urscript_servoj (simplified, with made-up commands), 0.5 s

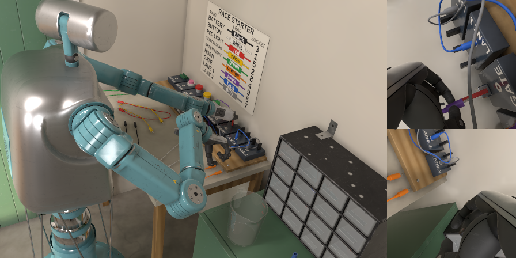R joints 50 32 -54 117 12 -103 35, 502 -199 134, 7 -42 -91, 99 16 0, 12, tips 18 28 107, 17 66 108, 6 44 75. L joints 66 7 -73 55 -13 -43 10, 734 93 118, 71 55 -44, -62 78 -5, 1, tips 18 -35 107, 19 -56 109, 6 -45 63. Torso joints 317. Base. Camera -137 -1006 994, 44 69 -58, 87 -48 9
right: servoj([0.8725, 0.5586, -0.9494, 2.0424, 0.2048, -1.7902, 0.6116])
right: rq_move(224)
right: set_thumb([0.018, 0.028, 0.107])
right: set_index([0.017, 0.066, 0.108])
right: set_middle([0.006, 0.044, 0.075])
left: servoj([1.1462, 0.1220, -1.2776, 0.9547, -0.2353, -0.7584, 0.1822])
left: rq_move(253)
left: set_thumb([0.018, -0.035, 0.107])
left: set_index([0.019, -0.056, 0.109])
left: set_middle([0.006, -0.045, 0.063])
set_torso([0.317])
set_base([0.000, 0.000, 0.0000])

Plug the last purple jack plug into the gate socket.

right: servoj([0.8722, 0.5591, -0.9490, 2.0427, 0.2051, -1.7893, 0.6117])
right: set_thumb([0.017, 0.027, 0.106])
left: servoj([1.1463, 0.0638, -1.2765, 0.8845, -0.2731, -0.8135, 0.2026])
left: rq_move(255)
left: set_thumb([0.018, -0.040, 0.104])
left: set_index([0.020, -0.050, 0.106])
set_base([0.000, 0.000, 0.0001])
